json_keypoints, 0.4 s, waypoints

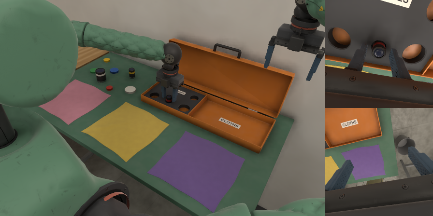R 732 -267 339, 0 0 -100, 0 -100 0, 110. L 749 154 48, 0 0 -100, 0 -100 0, 44. Camera -16 -333 714, 64 44 -63, 57 -82 1
{"right": {"points": [732.3, -266.5, 459.2, 732.0, -201.5, 339.2, 732.0, -331.5, 339.2]}, "left": {"points": [748.7, 153.4, 168.2, 748.9, 121.6, 48.1, 748.9, 185.8, 48.3]}}

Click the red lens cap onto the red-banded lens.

{"right": {"points": [732.1, -266.5, 459.2, 732.0, -201.6, 339.1, 732.0, -331.6, 339.2]}, "left": {"points": [744.1, 183.5, 215.0, 743.4, 151.3, 95.1, 743.3, 215.5, 95.0]}}
